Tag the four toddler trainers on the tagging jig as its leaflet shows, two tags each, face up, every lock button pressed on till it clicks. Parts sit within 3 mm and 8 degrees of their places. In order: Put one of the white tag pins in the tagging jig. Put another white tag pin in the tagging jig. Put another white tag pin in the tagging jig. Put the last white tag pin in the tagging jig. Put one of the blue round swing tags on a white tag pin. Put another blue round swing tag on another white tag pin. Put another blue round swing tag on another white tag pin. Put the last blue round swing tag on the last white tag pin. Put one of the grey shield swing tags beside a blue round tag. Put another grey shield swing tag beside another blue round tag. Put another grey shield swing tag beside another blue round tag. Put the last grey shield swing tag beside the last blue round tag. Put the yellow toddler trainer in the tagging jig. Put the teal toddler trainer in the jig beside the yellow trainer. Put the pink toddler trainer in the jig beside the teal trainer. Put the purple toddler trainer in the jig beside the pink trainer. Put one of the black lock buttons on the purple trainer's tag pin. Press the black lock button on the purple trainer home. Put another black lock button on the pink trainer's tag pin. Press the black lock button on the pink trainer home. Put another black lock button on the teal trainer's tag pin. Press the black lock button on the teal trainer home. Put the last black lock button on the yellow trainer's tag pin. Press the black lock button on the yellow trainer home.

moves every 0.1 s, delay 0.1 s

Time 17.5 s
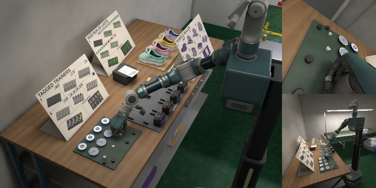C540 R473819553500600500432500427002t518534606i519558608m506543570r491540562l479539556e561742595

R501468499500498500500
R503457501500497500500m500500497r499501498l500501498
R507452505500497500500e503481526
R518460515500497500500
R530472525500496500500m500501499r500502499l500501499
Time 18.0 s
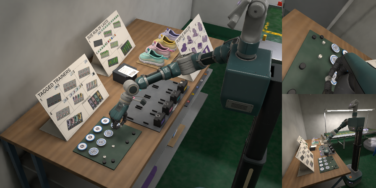C540 R474801554500600500435500424002t517534606i518558608m506543566r490540558l479540553e562736605

R538486533500496499500
R540495535500496499500
R541501535500497499500
R540500535500497500500
R541500536500497500500
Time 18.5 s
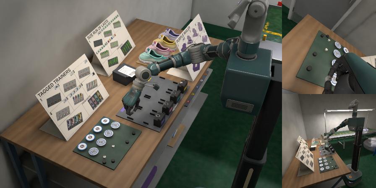C540 R492794571500600500439500420003t517534606i518558608m506544564r490542557l478541552e579732622

R541500536500496499500e538486523
R540500536500496499500
R540500535500497499500
R540500535500497499500
R540499536500497500500
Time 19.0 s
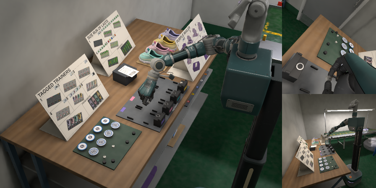C540 R513794591500600500444500417003t517534606i518558608m506544564r490542557l478541552e600725634

R540500536500497500500
R540500535501497500500
R541500535501496499500
R540500536500496499500
R539505535500497499500
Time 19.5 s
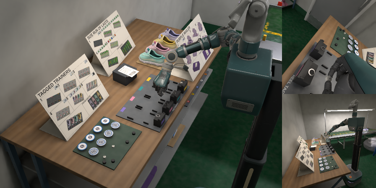C540 R534794610500600500449500414003t517534606i518558608m506544564r490542557l478541552e619716640

R537511532500497499500
R526518522
R514522512500499500500
R505516503
R502506500
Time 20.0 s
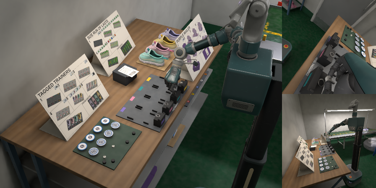C540 R549801625500600499453499412003t517534606i518558608m506544564r490542557l478541552e627711640

hold
hold
R500504499e496499501
R500508499e495503500
R500509499
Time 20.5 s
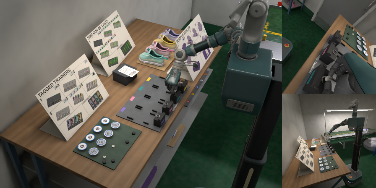C540 R549804625500600500453500412003t517534606i518558608m506544564r490542557l478541552e626712640

R501508498
R501504499
hold
hold
Rt500502499i500498499
Rt500499500i500499500
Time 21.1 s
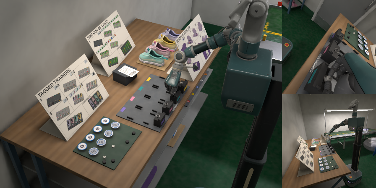C540 R549806625500600500453500412003t517533606i518558607m506544564r490542557l478541552e625714640

Ri500501500
Rt500498500i500502500
Rt500498500i500503500
Rt500497500i499503500
Rt500497500i499505500
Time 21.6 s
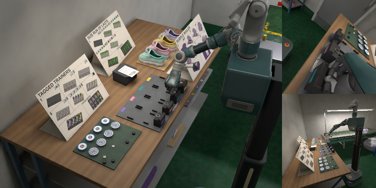C540 R549806625500600500453500412006t517531606i518560607m506544565r490542557l478541552e626714640

hold
Ri499504501
Rm500499503r500500502l500500502
Rm500500506r500500504
Rm500500506r500499503l500498505
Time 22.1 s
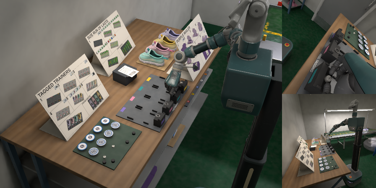C540 R549806625500600500453500412011t517528606i517565608m506544566r490542559l478541553e626714640

Rm500500506r500499502
Rr500500502l500500503
Rm500500503r500500502l501500502
R500496499t500498500i500501500r500500502
R500491498r500500502
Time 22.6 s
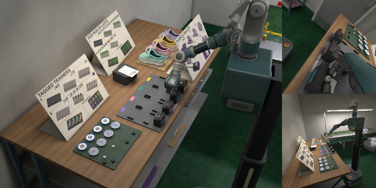C540 R549806625500600500453500412011t517528606i517566608m506544574r490541563l478539558e626714640

R500482498500499500500i500501500r500500502l500500501
R501473499500498500500
R501462499500497500500r500499501
R501452499500497500500r500499501
R500446498500496500500
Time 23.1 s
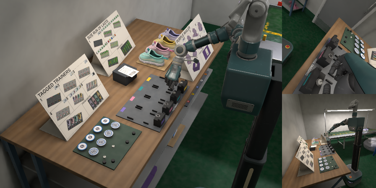C540 R550793625500600500456500410014t518527606i517567608m506544574r490541565l478539559e628708641

R500444498500495500500
R499444497500495500500
R496445494500496499500
R490448489500495499500
R483452482500494500500
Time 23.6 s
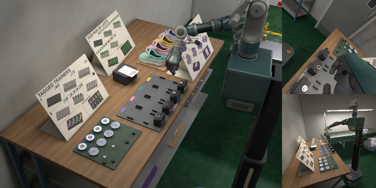C540 R548764624500600500463500407014t518527606i517567608m506544574r490540566l478539559e632696643

R476459474500494500500
R470468468500495500500e468517502
R465479464500495500500e460519501
R462488461500495500500
R461494460500496500500
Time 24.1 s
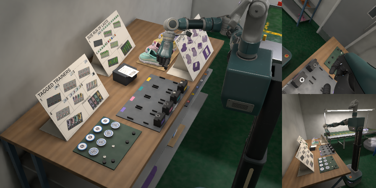C540 R533747609500600500473500404014t518527606i517567608m506544574r490540566l478539559e619703643

R461498460499496500500
R462500460500496500500
R462500459500496501500
R461499459500496501500
R461499460500496501500
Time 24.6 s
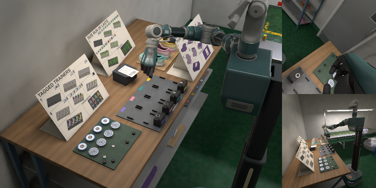C540 R513746588500600500481500402014t518527606i517567608m506544574r490540566l478539559e592713638

R461499460500496500500e453503477
R462500460500496500500
R462499460500496501500
R463499460500496501500
R467499465500496501500
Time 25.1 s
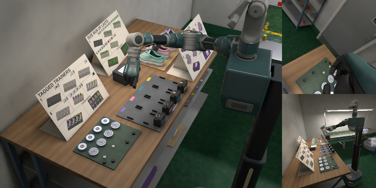C540 R492746568501600500488500401014t518527606i517567608m506544574r490540566l478539559e567715624

R474500472500497501500
R484500482500498501500
R494500491
hold
hold
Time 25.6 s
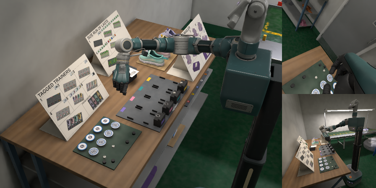C540 R482746557500600500492500400014t518527606i517567608m506544574r490540566l478539559e554714613

R501499499
B500502499
B500509494
B500519487
B500530480
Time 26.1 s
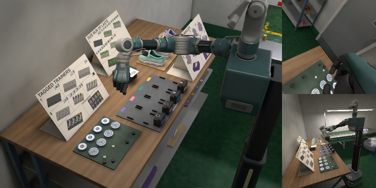C540 R482746558500600499491499400014t518527606i517567608m506544574r490540566l478539559e554714612

B500540474
B500548469
B501555464
B501560460
B502564457
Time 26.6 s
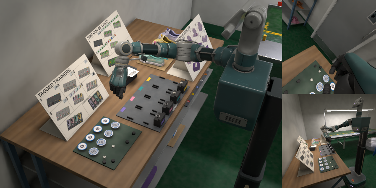C540 R478746549500600500481500402014t518527606i517567608m506544574r490540566l478539559e556714597

B502565456
B502566456
B501565456
B501563458
B501559461
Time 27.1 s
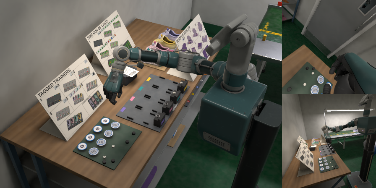C540 R472746539500600500465500406014t518527606i517567608m506544574r490540566l478539559e556714574

B501554465
B501546469
B501538474
B500529480
B500519487
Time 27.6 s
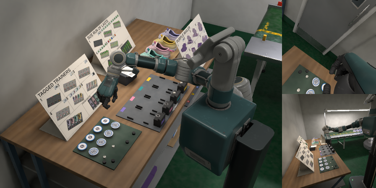C540 R466746532500600500454500411014t518527606i517567608m506544574r490540566l478539559e554714556

B499508494
hold
hold
hold
hold
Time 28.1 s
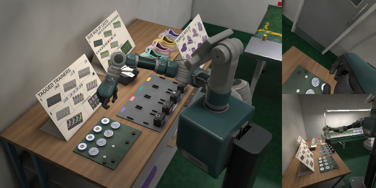C540 R466746532500600500453500412014t518527606i517567608m506544574r490540566l478539559e554714553

hold
hold
hold
hold
hold
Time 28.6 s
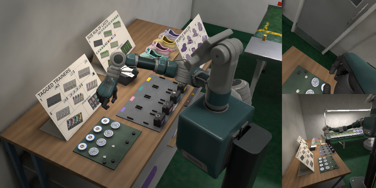C540 R465746531500600500453500412014t518527606i517567608m506544574r490540566l478539559e553714553

R500502498
R500506498e499507499
R500512498e499513500
R500517498e499518500
R500521499e499521500
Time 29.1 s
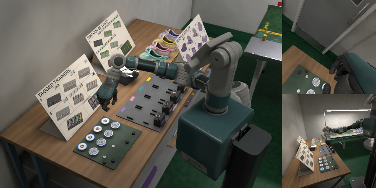C540 R465750531500600500453500412014t518527606i517567608m506544574r490540566l478539559e553717553

R500526498e499524499
R500527498e500525499
R500525498e499524499
R500522498e499523499
R500522498e499522499
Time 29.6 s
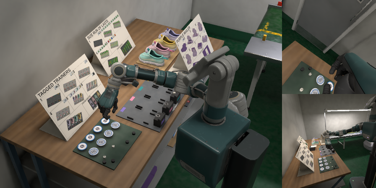C540 R465763531500600500453500412014t518527606i517567608m506544574r490540566l478539559e554729553

R501520499e499521500
R501521499e499521500
R500519499e499521500
R500522498e499522499
R500521498e499521499
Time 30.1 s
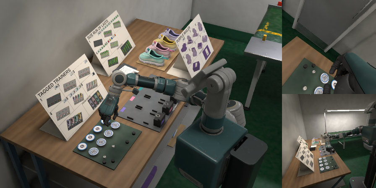C540 R465774531500600500453500412014t518527606i517567608m506544574r490540566l478539559e554741553

R500519498e499520500
R500520498e499521500
R500521498e499522500
R500522499e499523500
R500522499e499523500
